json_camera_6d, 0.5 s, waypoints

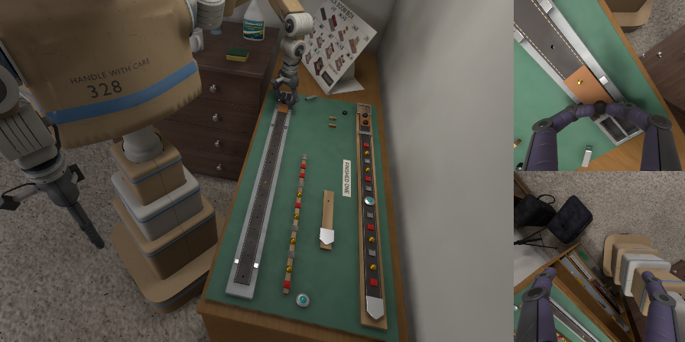R -358 95 612, -4 65 76, -64 -60 48, 126, tips 0 -74 146, 0 74 147. L 112 -274 1188, -5 65 76, -69 -57 45, 13, tips 0 16 130, 0 -13 130. Base. Camera 757, 4 -65 -76
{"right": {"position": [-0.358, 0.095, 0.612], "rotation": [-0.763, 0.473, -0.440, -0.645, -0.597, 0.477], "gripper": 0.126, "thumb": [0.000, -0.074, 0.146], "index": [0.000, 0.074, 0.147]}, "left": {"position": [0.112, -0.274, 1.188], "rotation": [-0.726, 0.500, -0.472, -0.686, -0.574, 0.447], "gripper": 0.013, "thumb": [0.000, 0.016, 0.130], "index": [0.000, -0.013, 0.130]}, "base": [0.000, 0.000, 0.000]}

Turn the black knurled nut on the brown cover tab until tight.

{"right": {"position": [-0.358, 0.095, 0.613], "rotation": [-0.763, 0.474, -0.439, -0.645, -0.597, 0.476], "gripper": 0.126, "thumb": [0.000, -0.074, 0.146], "index": [0.000, 0.074, 0.147]}, "left": {"position": [0.111, -0.274, 1.189], "rotation": [-0.962, -0.235, 0.139, 0.269, -0.725, 0.634], "gripper": 0.000, "thumb": [0.000, 0.009, 0.126], "index": [0.000, -0.002, 0.124]}, "base": [0.000, 0.000, 0.000]}
